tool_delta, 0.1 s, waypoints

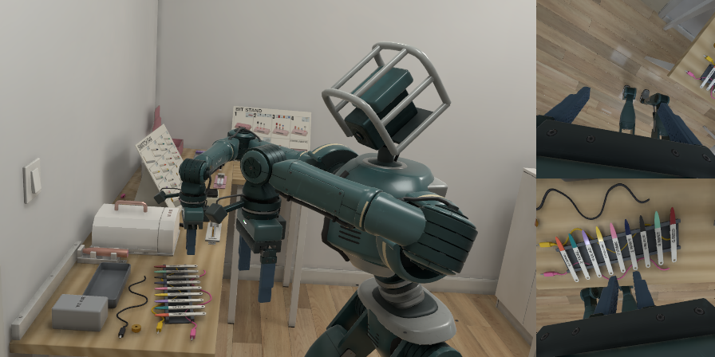R -154 586 1314, 0 100 -1, -21 1 98, 24. L 12 434 864, 0 100 0, -32 0 95, 110. Base. Camera 712, 2 28 96, 100 -9 0

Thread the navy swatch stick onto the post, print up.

R514518529500501497498 L500500500 B500500500
